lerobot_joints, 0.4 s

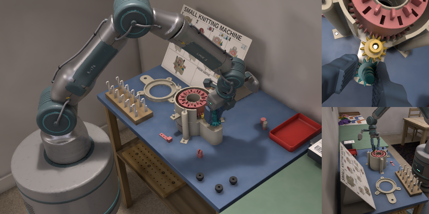R joints 31 37 100 23 55 47, 521 -207 116, 3 35 -94, 100 -5 2, 26. Torso joints 145. Base. Camera -309 -1098 1160, 43 64 -63, 79 -61 -8
{"j1.pos": 31.4, "j2.pos": 36.6, "j3.pos": 99.6, "j4.pos": 22.6, "j5.pos": 55.1, "j6.pos": 46.7, "grip.pos": 29, "t1.pos": 145.2, "forward.pos": 0.0, "left.pos": 0.0, "turn_left.pos": 0.0}

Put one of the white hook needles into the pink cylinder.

{"j1.pos": 31.4, "j2.pos": 34.6, "j3.pos": 99.0, "j4.pos": 22.0, "j5.pos": 57.4, "j6.pos": 47.8, "grip.pos": 29, "t1.pos": 145.3, "forward.pos": 0.0, "left.pos": 0.0, "turn_left.pos": 0.0}
